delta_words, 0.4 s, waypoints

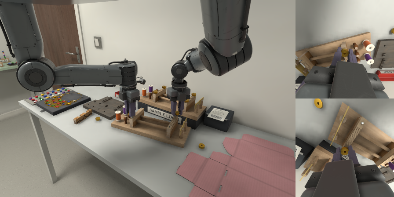R 141 395 703, 0 100 0, -97 0 -25, 25. L -80 394 698, 0 100 0, -63 0 78, 23. Base. Camera 503, 0 42 91, 100 -1 0

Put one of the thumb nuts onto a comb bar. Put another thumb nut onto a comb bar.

R left 2 down 12 away 8 close 25 L right 7 down 12 away 5 close 23 B500500500
